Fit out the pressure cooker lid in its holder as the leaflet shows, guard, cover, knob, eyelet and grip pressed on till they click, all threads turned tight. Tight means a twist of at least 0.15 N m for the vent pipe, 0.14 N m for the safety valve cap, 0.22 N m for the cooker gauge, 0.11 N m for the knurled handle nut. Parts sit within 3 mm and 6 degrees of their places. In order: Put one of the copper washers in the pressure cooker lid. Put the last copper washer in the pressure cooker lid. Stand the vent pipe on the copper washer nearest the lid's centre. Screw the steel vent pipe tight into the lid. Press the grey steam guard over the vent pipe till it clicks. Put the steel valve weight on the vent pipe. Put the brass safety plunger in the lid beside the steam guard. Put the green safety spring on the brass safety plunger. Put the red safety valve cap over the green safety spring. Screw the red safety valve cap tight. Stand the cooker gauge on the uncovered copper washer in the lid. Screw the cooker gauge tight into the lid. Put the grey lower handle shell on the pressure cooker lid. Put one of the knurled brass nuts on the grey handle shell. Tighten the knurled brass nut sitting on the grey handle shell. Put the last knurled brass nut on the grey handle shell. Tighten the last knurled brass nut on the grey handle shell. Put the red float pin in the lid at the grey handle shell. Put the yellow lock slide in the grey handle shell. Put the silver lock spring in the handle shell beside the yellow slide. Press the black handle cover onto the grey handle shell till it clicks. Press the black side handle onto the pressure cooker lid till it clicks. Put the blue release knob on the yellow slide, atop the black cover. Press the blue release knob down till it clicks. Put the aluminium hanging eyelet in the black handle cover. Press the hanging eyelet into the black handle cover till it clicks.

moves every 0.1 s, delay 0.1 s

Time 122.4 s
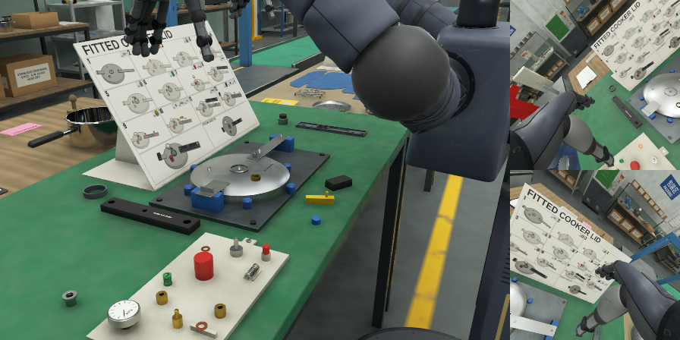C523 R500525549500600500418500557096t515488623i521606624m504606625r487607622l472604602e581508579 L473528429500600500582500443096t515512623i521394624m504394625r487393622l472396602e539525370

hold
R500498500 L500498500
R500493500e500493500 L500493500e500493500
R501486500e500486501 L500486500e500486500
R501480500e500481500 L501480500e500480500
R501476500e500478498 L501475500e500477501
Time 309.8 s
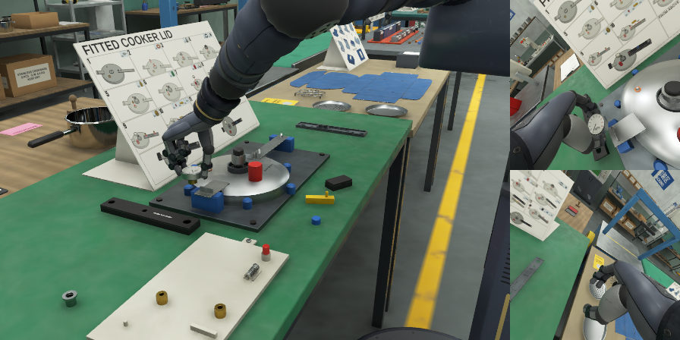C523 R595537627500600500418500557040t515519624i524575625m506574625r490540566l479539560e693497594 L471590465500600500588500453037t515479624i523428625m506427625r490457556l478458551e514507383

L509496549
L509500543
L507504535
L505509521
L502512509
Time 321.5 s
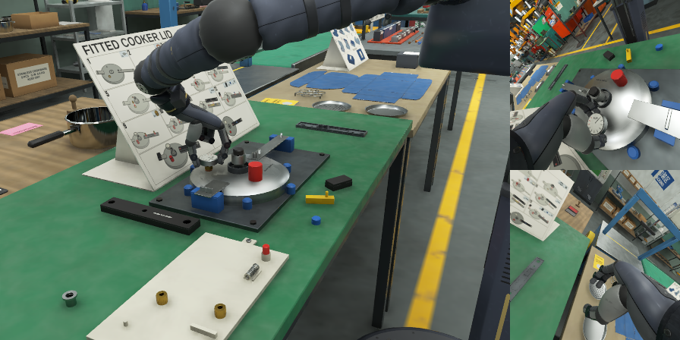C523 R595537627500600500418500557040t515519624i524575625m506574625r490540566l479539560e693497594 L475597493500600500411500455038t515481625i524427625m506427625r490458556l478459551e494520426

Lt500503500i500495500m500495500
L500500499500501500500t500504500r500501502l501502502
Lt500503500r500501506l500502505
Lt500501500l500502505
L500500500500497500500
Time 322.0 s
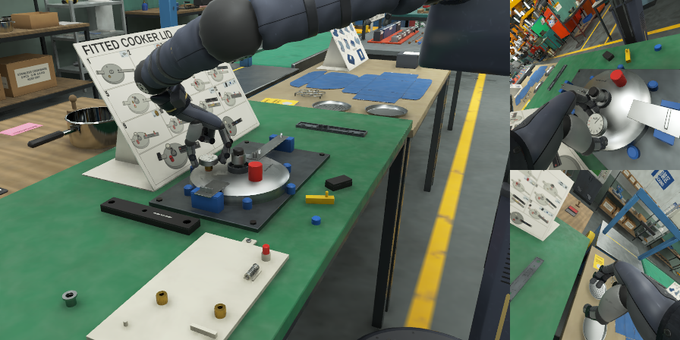C523 R595537627500600500418500557040t515519624i524575625m506574625r490540566l479539560e693497594 L475597492500600500410500455049t515485625i524422625m506422625r490459559l479460553e494520426

L500500500500479500500t500499500r500500502e502495482
L500500500500459500500r500500502l501500502
L500499499500449500500r500500502
L500499499500448500500r500500502e511487460
L500498500501457501500r500500502l500500502
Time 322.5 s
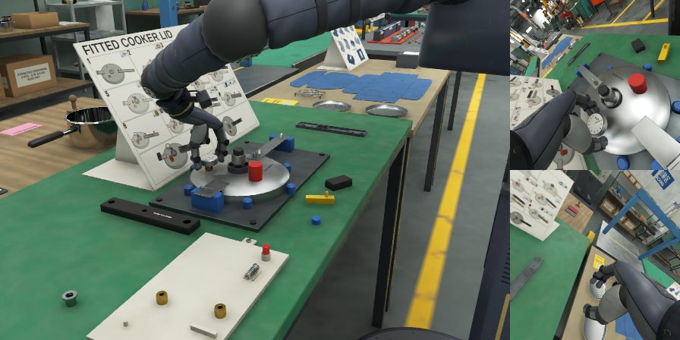C523 R595537627500600500418500557040t515519624i524575625m506574625r490540566l479539560e693497594 L475598493500600499444499417048t515485625i524422625m506422625r490460564l479461558e497518414

L500499501501468501500e504483483
L500500501501473500500e499480494
L499499500501474500500
L500499499500477500500e498481499
L501500499500480500500
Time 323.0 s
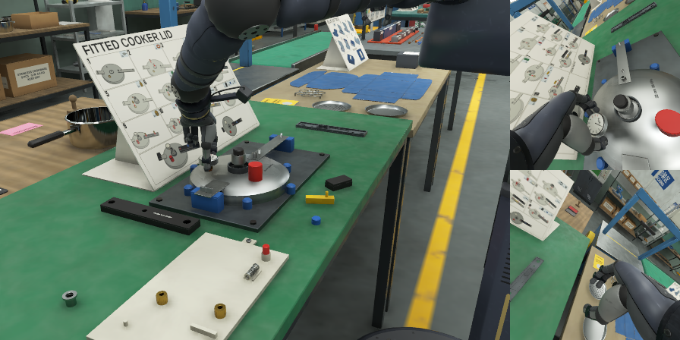C523 R595537627500600500418500557040t515519624i524575625m506574625r490540566l479539560e693497594 L475598493500600500506500400048t515485625i524422625m506422625r490460566l479461560e499508405

L501500500500481500500
L501500501500481500500
L500500500500480500500
L499500500500477500500
L499500500500471500500
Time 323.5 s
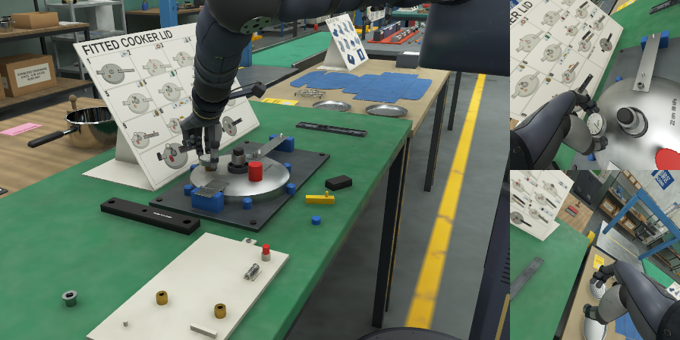C523 R595537627500600500418500557040t515519624i524575625m506574625r490540566l479539560e693497594 L475598492500600500542500409048t515485625i524422625m506422625r490460566l479461560e499508403

L499500500500465500500
L499499500500459501500e498517512
L500499501500452501500
L500500501500448500500e491519532
L500501500500447500500
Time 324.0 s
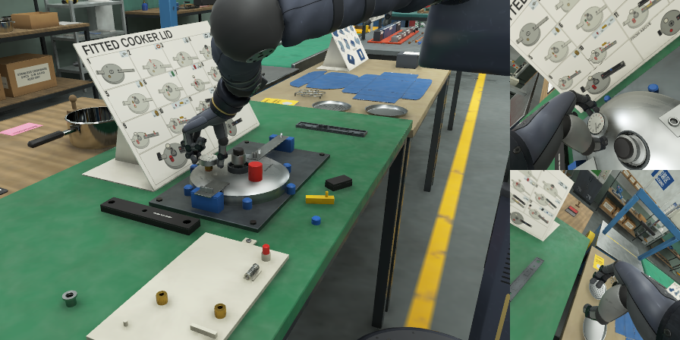C523 R595537627500600500418499557040t515519624i524575625m506574625r490540566l479539560e693496594 L475597492500600500592500460048t515485625i524422625m506422625r490460566l479461560e499518407

L499500500499447500500
L500500500499447500500e495519544
L501501500499447499500
L501500501499447499500
L502501500499459499500t500494500i500505500m500505500
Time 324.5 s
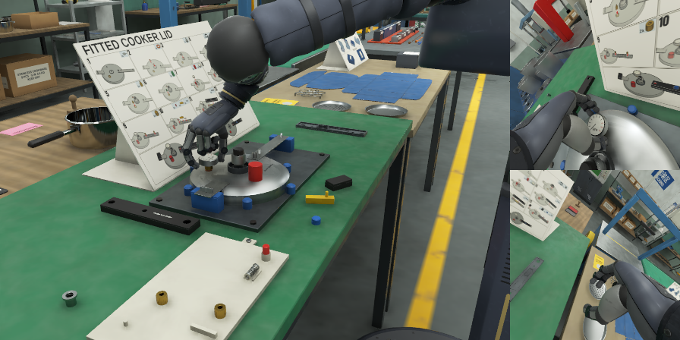C523 R595537627500600500418500557040t515519624i524575625m506574625r490540566l479539560e693497594 L475597492499600501582500557048t515485625i524422625m506422625r490460566l479461560e496529428

L501501500499480499500
L501500500499494499500i500505500e499499507
L500499500499497500500t500501500i500505500m500505500
Li499500500
L500500500m500502500
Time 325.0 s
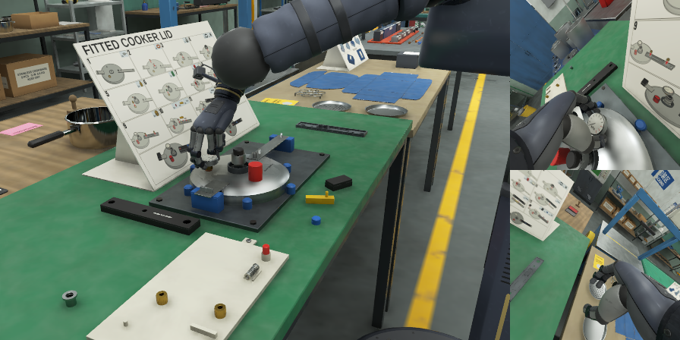C523 R595537627500600500418500557040t515519624i524575625m506574625r490540566l479539560e693497594 L475597492500600500554500584040t515482625i524427625m506427625r490460566l479461560e497532436

Lt501489498i499503499m500501499l500500499
Lt502482497i499508499m500506498r500500497l501500497
Lt501486498i500507499m500505498
L500500500500512500500t501485497i499508499m500507498r500500497l501499497
L500500499500533500500t501485497r500500497l501499497
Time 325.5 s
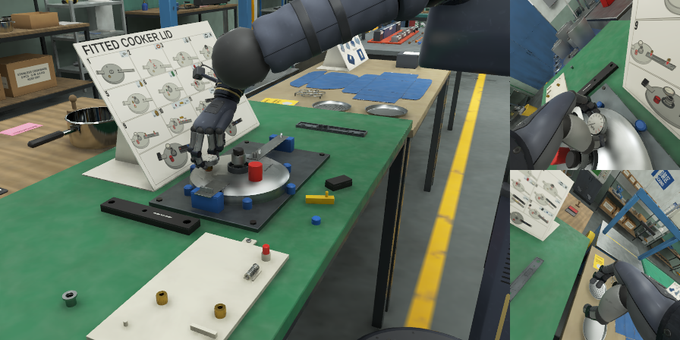C523 R595537627500600500418500557040t515519624i524575625m506574625r490540566l479539560e693497594 L475597492500600500554500584037t515480624i524428625m506428625r490460563l479461557e497533437

L499500499501548500500m500508498e497482467
L500500500501552500500t501484497i499509498r500500497l500500498
L500500500500553500500t501481496m500508497r500500497l500500498
L500500500500553500500t501479495i499510498m500509497l500500498e504478459
L500500500500553500500i499511498r500499497l500499498
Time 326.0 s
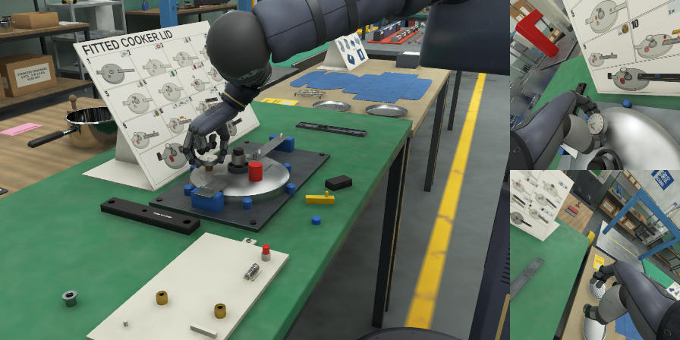C523 R595537627500600500418500557040t515519624i524575625m506574625r490540566l479539560e693496594 L475597492500600500599500517037t515480624i523428625m506428625r491460559l479460554e497524420

L500500500500553499500m500509497
L500500500501550499500
L501500500501545500500r499499499l500499499e504479482
L501500500501541500500
L500500500501532499500
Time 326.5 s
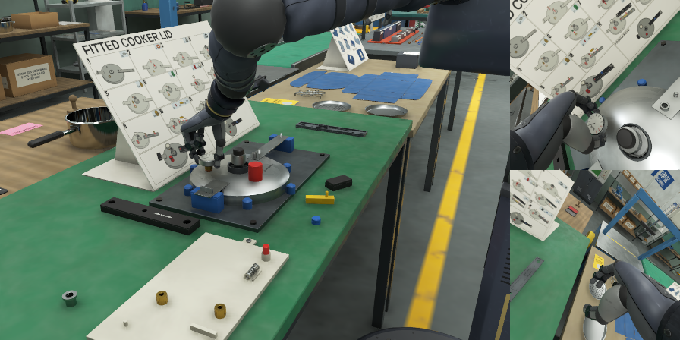C523 R595537627500600500418500557040t515519624i524575625m506574625r490540566l479539560e693496594 L475597492500600499570500429036t515479624i523428625m506428625r490459557l479459551e500513403

L500500500501523499500e495483505
L501500500500519500500
L501500500500517500500
L500500500500517500500
L500500500499518500500e497499507
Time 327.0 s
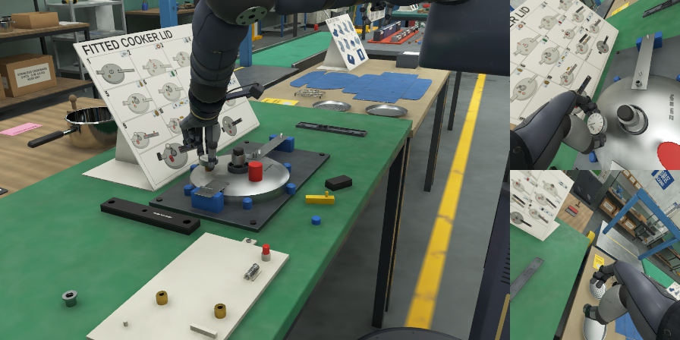C523 R595537627500600500418500557040t515519624i524575625m506574625r490540566l479539560e693497594 L475597492500600500530500405036t514479624i523428625m506428625r490458556l478458551e498504406

L500500500499519500500
L500500500500522500500e504520495
L500500500500523500500
L500500500500523500500e502521502
L500500500500528500500e501523507
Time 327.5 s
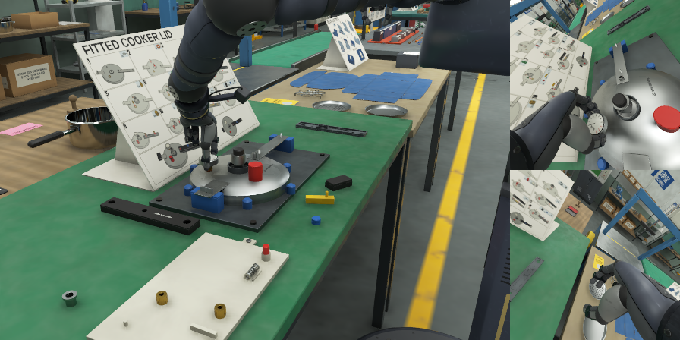C523 R595537627500600500418500557040t515519624i524575625m506574625r490540566l479539560e693497594 L475597492500600500493500400036t515479624i524428626m506428625r490458556l478458551e498509407

L500500500500540500500
L500500500500549500500
L500500500500552500500
L500500500500545500500e491505540
L500500500500526501500
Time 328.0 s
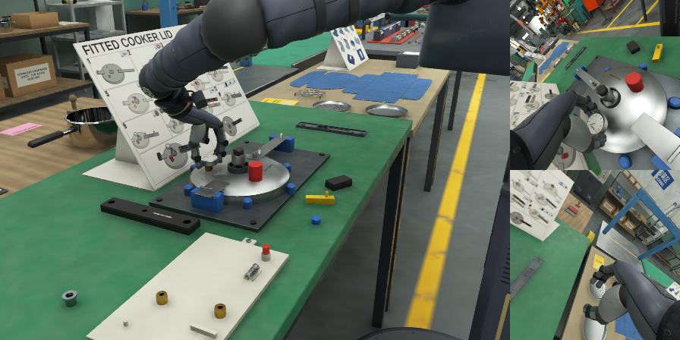C523 R595537627500600500418500557040t515519624i524575625m506574625r490540566l479539560e693497594 L475597492500600500425500434036t515480624i524428626m506428625r490458556l478458551e495519420

L500500500499509501500t500487498i499507499m500505499r500499500
L501500500499503501500t499498500i500501500m500501500r500499500
L500500500500502500500t500501500i500499500m500499500r500501500
Lt500502500i500497500m500497500r500501500
Lt500503500i500496500m500496500
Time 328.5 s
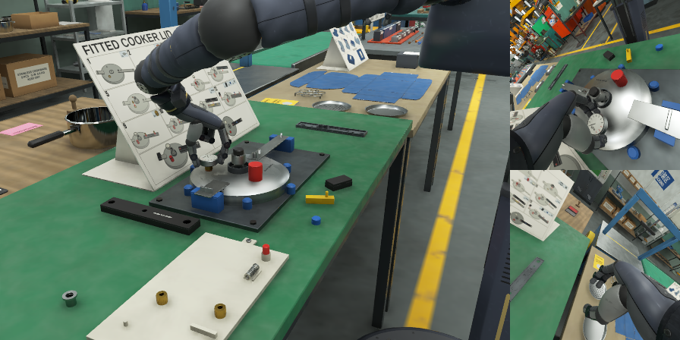C523 R595537627500600500418500557040t515519624i524575625m506574625r490540566l479539560e693497594 L475597493500600501411500455039t515482625i524427626m506428625r490458556l478458551e493519426

Lt500504500i500495500m500495500r500500501l500501501
L500500499r500501502l501503503
Lt500501500r500501506l500502505
Lr500501504
Lm501500500r500500503l500500502
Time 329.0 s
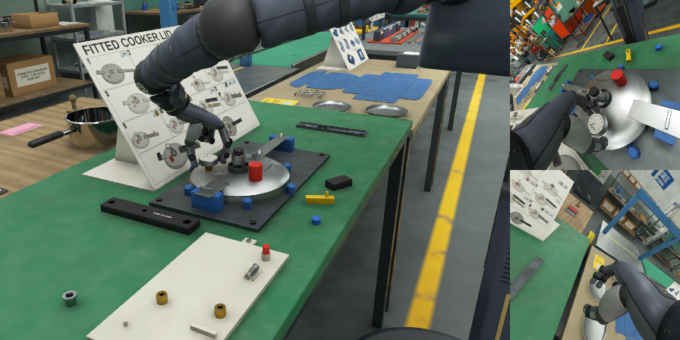C523 R595537627500600500418500557040t515519624i524575625m506574625r490540566l479539560e693497594 L475597493500600500411500455049t515486625i524422626m506422625r490460559l479461554e493519426

L500500499r500500502l500499503
Lr500500502
Lr500500502
Lr500500502l501500501
L500500500500499500500r500500502
L500500500499482500500r500500502
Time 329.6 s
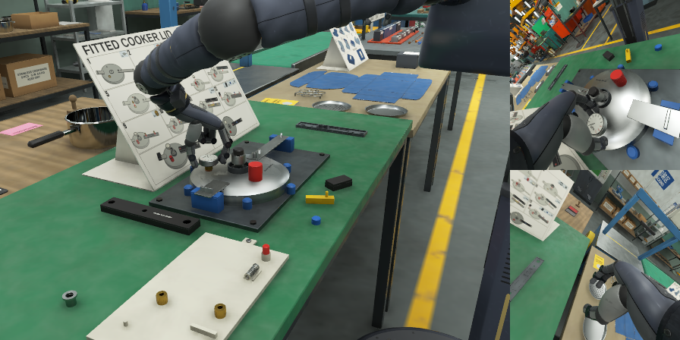C523 R595537627500600500418500557040t515519624i524575625m506574625r490540566l479539560e693497594 L475597492500600500411500455049t515485625i524421626m507422625r490460564l478460558e493519426

L500500500499460500500l500501501
L500499499500450501500e510490456
L500499499501448501500
L500499500502456500500e509486470
L500499500501467500500e504483483
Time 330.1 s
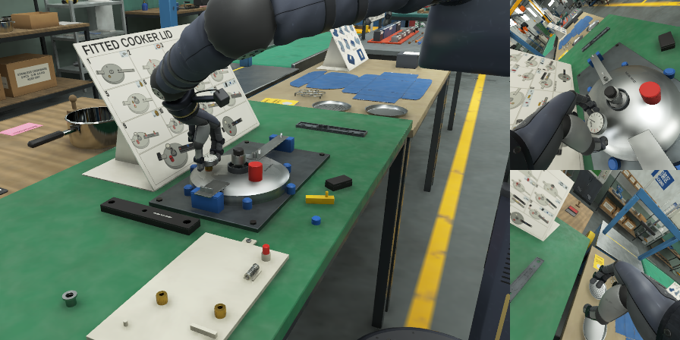C523 R595537627500600500418500557040t515519624i524575625m506574625r490540566l479539560e693497594 L475598492500600499468499405049t515485625i524421626m507422625r490460566l478461559e498516410

L500499501500473500500e500479492
L500500501500474500500e498477497
L500500500501477500500
L501499499501480500500
L501500499500481500500
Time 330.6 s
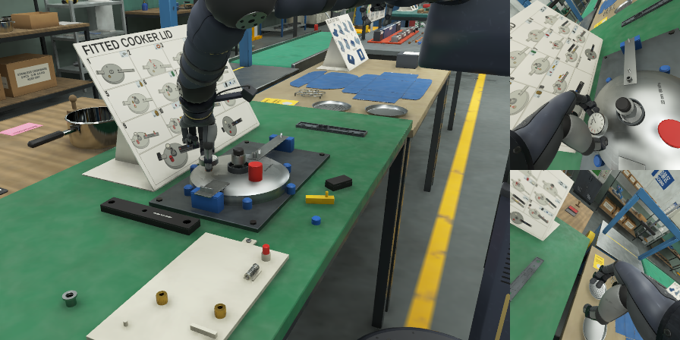C523 R595537627500600500418500557040t515519624i524575625m506574625r490540566l479539560e693497594 L475598492500600500517500401049t515485625i524421626m507422625r490460566l478461559e498506406

L501500501500482500500
L500500501500481500500
L499500500500480500500
L499500499500473500500
L500500499500466500500
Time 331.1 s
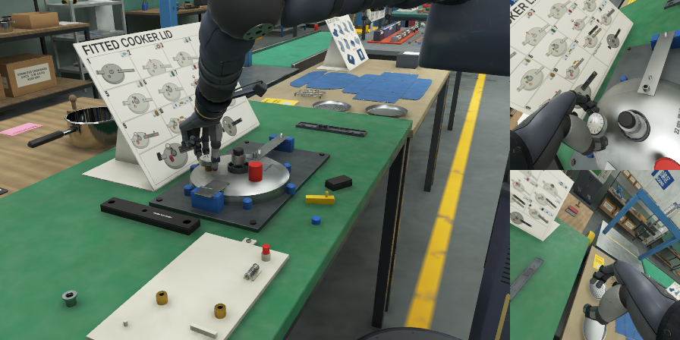C523 R595537627500600500418500557040t515519624i524575625m506574625r490540566l479539560e693497594 L475598492500600500552500415049t515485625i524421626m507422625r490460566l478461559e500509403

L499499500500461501500e498514509
L499499501500454501500
L499500501500449500500
L500501501500447500500e491520537
L500500500499447500500
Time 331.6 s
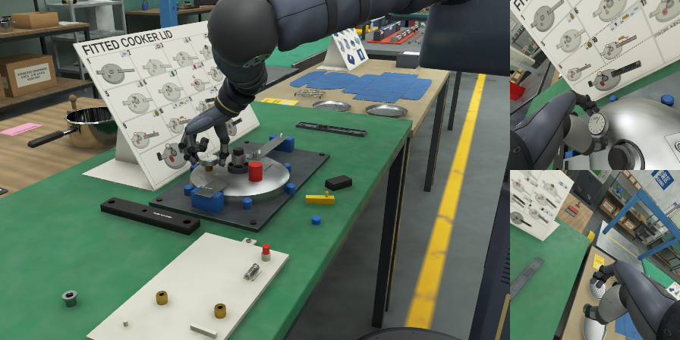C523 R595537627500600500418500557040t515519624i524575625m506574625r490540566l479539560e693497594 L475597492500600501599500483049t515485625i524421626m507422625r490460566l478461559e499519409

L501500500499447500500
L501501500499447499500e497519543
L501501500499447499500
L501500500499454499500t500494500i500506500m500505501
L502501500499473499500t500495500m500505501
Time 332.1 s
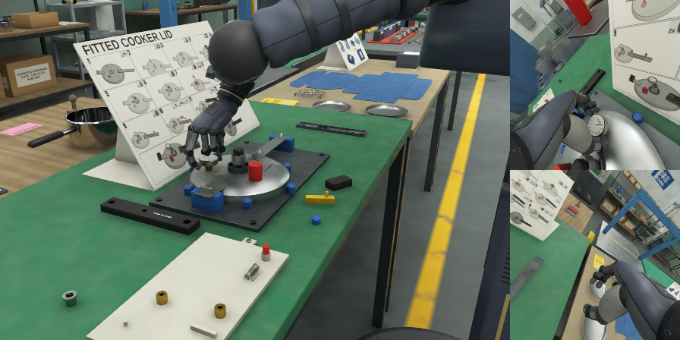C523 R595537627500600500418500557040t515519624i524575625m506574625r490540566l479539560e693497594 L474597492499600501574500568049t515485625i524421626m507422625r490460566l478461559e496529431

L501500500499490499500t500495500i500506500m500505500
Lt500501500i500506500m500506500
L500500499500499500500i500501500m500506500
L500500500500499500500t500497499i500502499m500501499
Lt501486498i499505499m499503498r500500499l501500499
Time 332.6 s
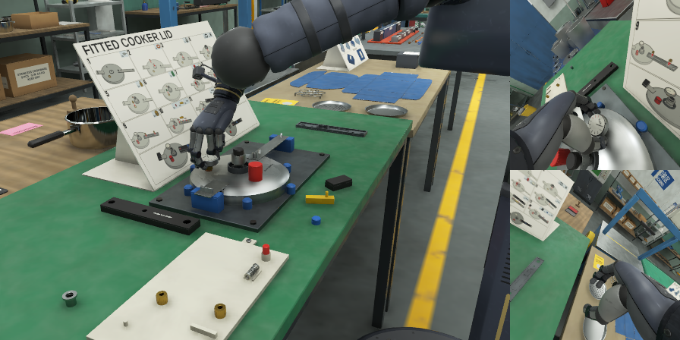C523 R595537627500600500418500557040t515519624i524575625m506574625r490540566l479539560e693497594 L475597492500600500554500584040t514484625i524428626m507429626r490460566l478461559e497532436

Lt502478496i499509498m499507497r500500497l501500497
Lt503476495i499512498m499510497
Li499512497r500500497l501500497
Li498513497m500511497r500500497l501499497
L500500499500516500500
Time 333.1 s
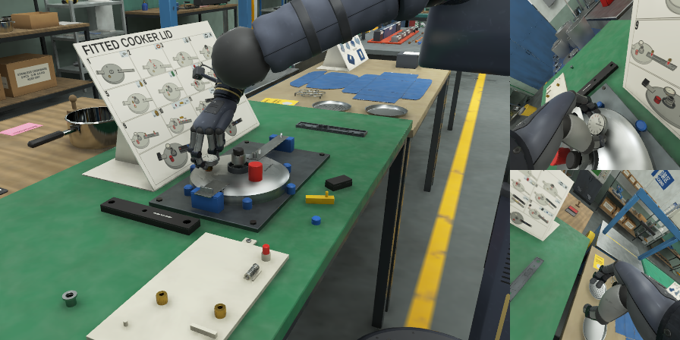C523 R595537627500600500418500557040t515519624i524575625m506574625r490540566l479539560e693497594 L475597492500600500554500584037t514481625i524429626m506429625r490460562l479461556e497532436

L500500500500538500500t503477494r500500497l500500498e496485477
L500500500500549500500t502477494r500500497l500500498
L500500500500552500500
L500500500500553500500e502479459
L500500500501553500500t500477495i499513497r499499498l500499499
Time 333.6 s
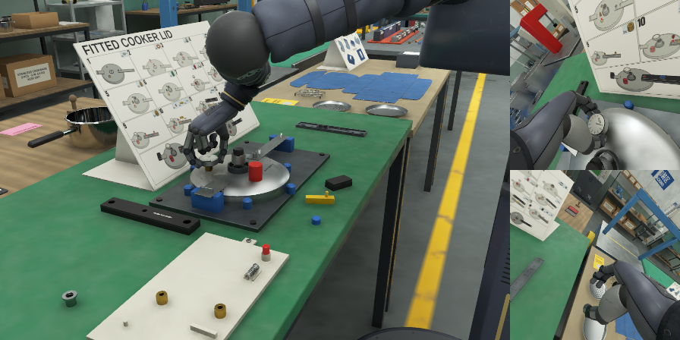C523 R595537627500600500418500557040t515519624i524575625m506574625r490540566l479539560e693496594 L475597492500600499598500522037t516481624i523429626m506429625r491460558l479460553e496526423

L500500500501552500500
L501500500500552500500e508479467
L501500499500549499500r500498499l500499499
L501501499501544499500e503479485
L501501499501539499500
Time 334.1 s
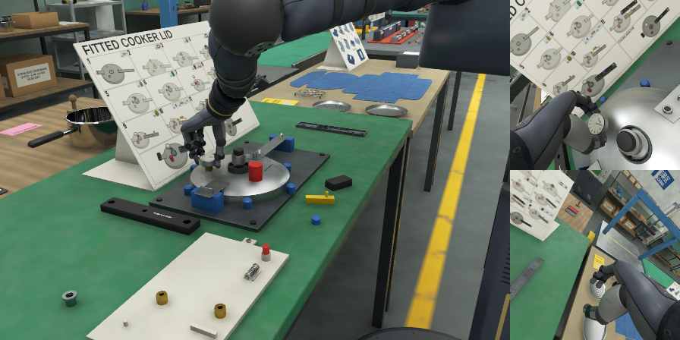C523 R595537627500600500418500557040t515519624i524575625m506574625r490540566l479539560e693497594 L475597492500600499573500432036t515480624i524428626m506429626r490458556l478459551e500514404

L501500499500529499500
L500500499500520499500
L501500499500517499500
L501500499500516500500
L500500499500516500500
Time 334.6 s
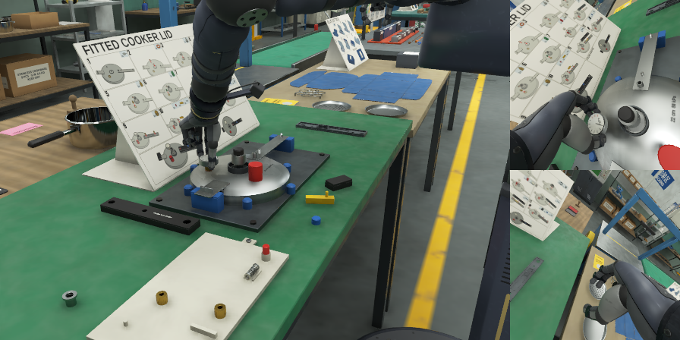C523 R595537627500600500418500557040t515519624i524575625m506574625r490540566l479539560e693497594 L475597492500600500533500405036t514480624i524428626m506429626r490458556l478458551e498505405

L499500499500516499500
L499500499499518499500e501508499
L500500499499521500500
L500500499500522499500e504522496
L500500499500523499500e503523500
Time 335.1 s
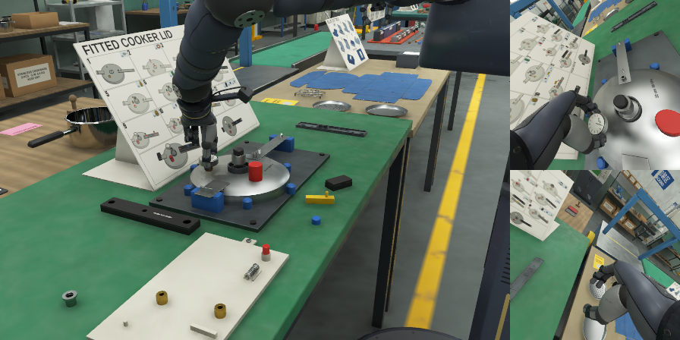C523 R595537627500600500418500557040t515519624i524575625m506574625r490540566l479539560e693497594 L475597493499600499502500400037t515480624i524428626m506429626r490458556l478458551e497506407

L500500499500527499500e501524507
L500500499499538499500
L500501499499548499500
L500501499500552499500
L500500499500546499500e491506541
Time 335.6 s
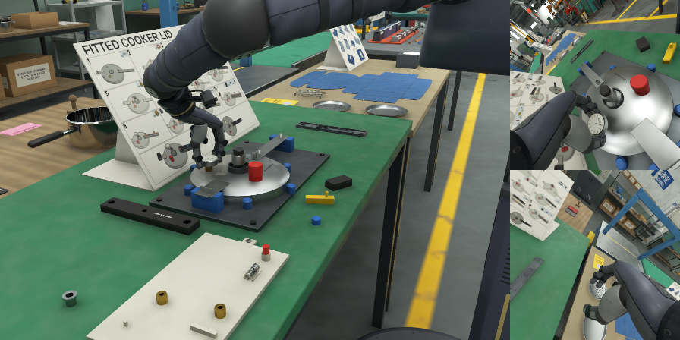C523 R595537627500600500418499557040t515519624i524575625m506574625r490540566l479539560e693496594 L475597492499600500433500426036t515480624i524428626m506428626r490458556l478458551e496517415

L500500499499527500500
L500500499499510500500t501486497i499509498m500508497
L500500499500503500500t500497500i500502500m500502500
L500500499500502500500t500501500i500499500m500499500
Lt500502500i500497500m500498500
